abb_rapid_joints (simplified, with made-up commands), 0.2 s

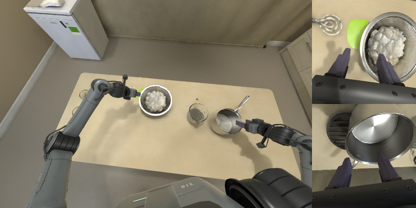R joints -52 29 61 118 -70 -24 62, 210 -588 946, 45 -9 -89, 15 99 -3, 55. L joints 51 23 -54 81 -69 -34 -87, 580 53 945, 29 -33 -90, -49 -86 16, 58. Torso joints 506. Base. Camera 214 -13 1613, 35 -9 -93, -24 -97 0
T_ROB_R: MoveAbsJ [-52.0,29.2,61.3,117.9,-70.4,-23.7,62.5], v10, fine, tool0;
T_ROB_R: g_MoveTo 55.1;
T_ROB_L: MoveAbsJ [50.6,23.0,-54.0,80.8,-69.1,-34.2,-87.2], v10, fine, tool0;
T_ROB_L: g_MoveTo 58.0;
Set_torso [505.8];
Set_base [0.0,0.0,0.0];

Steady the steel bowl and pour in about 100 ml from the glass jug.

T_ROB_R: MoveAbsJ [-51.8,30.2,58.6,120.2,-68.7,-25.9,56.0], v150, fine, tool0;
T_ROB_L: MoveAbsJ [50.2,21.6,-55.4,77.4,-65.5,-34.0,-90.5], v150, fine, tool0;
Set_base [0.0,0.1,0.0];
